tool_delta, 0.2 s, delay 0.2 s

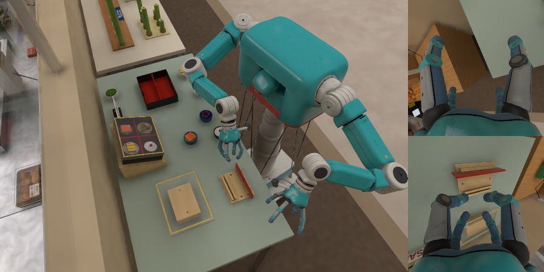R 81 976 602, 9 86 -50, -43 -42 -80, 40, tips 0 -26 123, 27 0 124, 0 27 124, -27 0 124. L 246 953 341, -39 81 -44, -58 16 80, 126, tips 0 73 123, 73 0 123, 0 -73 123, -73 0 123. Base. Camera 1107, -3 81 58, 100 3 0

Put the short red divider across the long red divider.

R538513543504512503499t500500500i500500500m500500500r500500500 B500500500
